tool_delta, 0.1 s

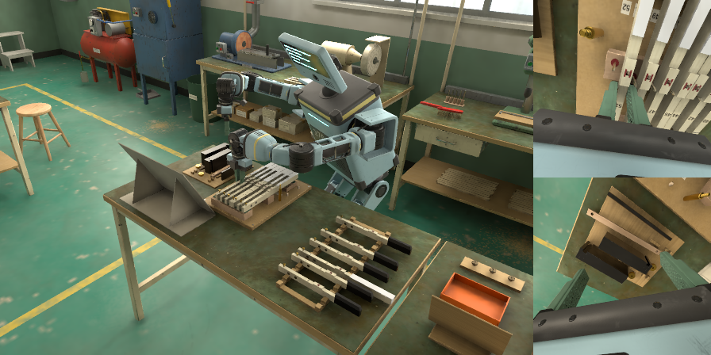R -180 809 1863, 0 100 0, 10 0 -99, 110. L -105 950 1602, 0 100 0, 77 0 -64, 16. Base. Camera 1032, 1 50 86, 100 -1 0

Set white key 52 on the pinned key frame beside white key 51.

R500500500500500500500 L500500494500500500511
